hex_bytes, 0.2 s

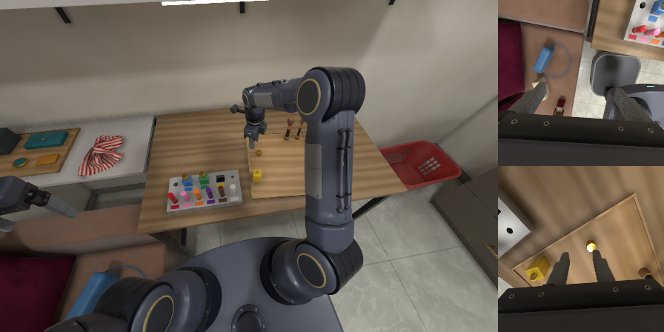R 22 593 527, 0 100 0, 37 0 93, 37. L -444 383 127, 0 100 0, 97 0 24, 110. Camera 705, 0 83 56, 100 0 0

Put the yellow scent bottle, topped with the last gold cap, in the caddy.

7688B584A80680C48BAA87FE8057FE800800800000
